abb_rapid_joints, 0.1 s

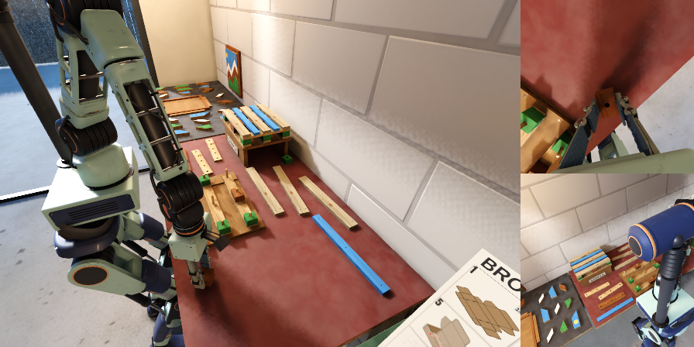R joints 55 31 -7 123 9 27 -36, 225 -348 40, 1 0 -100, -54 -84 -1, 35. Torso joints 352. Base. Camera 222 -754 630, 31 75 -59, 92 -39 -1
MoveAbsJ [54.7,30.9,-7.3,123.0,9.3,26.6,-36.4], vmax, fine, tool0;
g_MoveTo 35.1;
Set_torso [352.2];
Set_base [0.0,0.0,0.0];

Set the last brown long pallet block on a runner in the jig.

MoveAbsJ [49.7,24.8,-10.8,124.6,9.0,31.4,-28.2], vmax, fine, tool0;
g_MoveTo 25.5;
Set_base [0.0,0.1,0.0];
